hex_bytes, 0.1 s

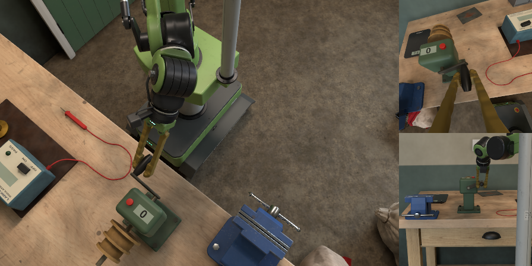R -161 733 232, -37 79 -49, -79 2 62, 20. Camera 1751, -3 92 40, 100 3 0

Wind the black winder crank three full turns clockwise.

7527CD8E0800800800FFF
